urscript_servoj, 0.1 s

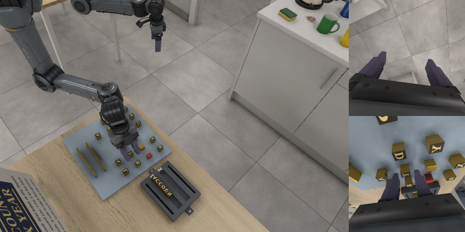R joints 0 0 36 104 51 -76 -25, 336 -588 40, 19 -37 -91, 89 45 0, 36. L joints 27 -12 -22 72 1 -102 23, 545 19 75, 0 0 -100, 0 100 0, 94. Torso joints 526. Base. Camera 329 -1063 932, 19 56 -80, 97 -23 7
servoj([-0.0015, 0.0086, 0.6305, 1.8076, 0.8908, -1.3330, -0.4359]) # right
rq_move(157) # right
servoj([0.4780, -0.2030, -0.3813, 1.2624, 0.0229, -1.7785, 0.4074]) # left
rq_move(0) # left
set_torso([0.526])
set_base([0.000, 0.000, 0.0000])

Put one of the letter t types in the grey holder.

servoj([0.0013, 0.0003, 0.6363, 1.8045, 0.8822, -1.3226, -0.4359]) # right
